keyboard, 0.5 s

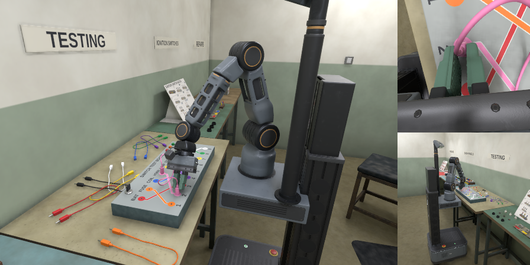R -60 459 727, -14 86 -50, -97 0 26, 11. Base. Camera 532, 1 34 94, 100 -2 0

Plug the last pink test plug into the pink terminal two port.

> w1 z18
